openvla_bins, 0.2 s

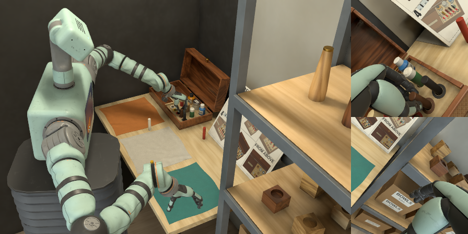R 28 296 1321, -1 81 59, 97 -13 19, 81, tips 13 -10 103, 18 89 104, 3 90 105. L 30 -35 1998, 5 81 58, -96 21 -20, 4, tips 13 -29 104, 18 -49 105, 4 -42 103. Base. Camera 1218, 0 -81 -59

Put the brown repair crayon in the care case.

128 128 128 128 128 128 255 128 128 128 128 128 128 128 128 128 128 128 128 128 128 128 0 128 128 128 128 128 128 128 128 128 128 128 128
